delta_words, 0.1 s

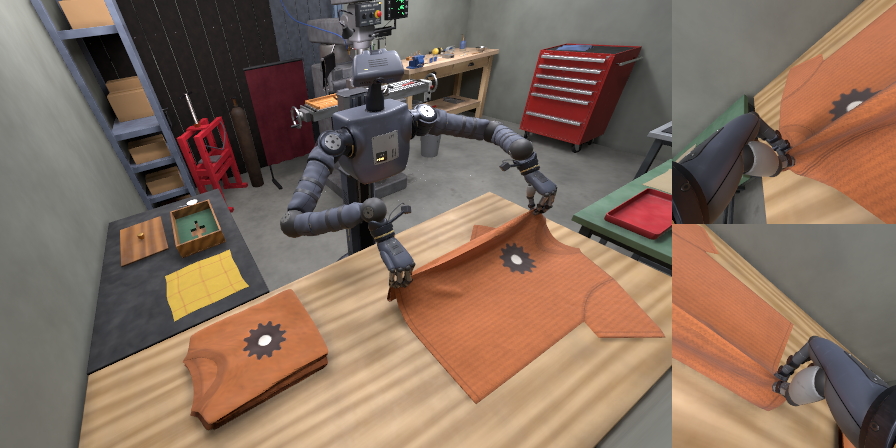R 130 664 603, 3 100 -7, 48 -7 -87, 1, tips 16 34 125, 21 50 126, 8 52 126, -13 48 122, -28 49 110. L 650 662 891, 4 100 -7, -48 8 87, 1, tips 16 -38 126, 21 -53 126, 6 -54 127, -13 -47 121, -28 -49 110. Base. Camera 1576, -6 59 81, 100 10 0

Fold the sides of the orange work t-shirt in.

R right 2 up 5 near 4 tipaway 0 close 1t505544476i498477488m497488493r500500501l500500500 L right 2 up 6 near 3 tipaway 0 close 1t505454473i497526487m499515492r500500500l500500500 B500500500
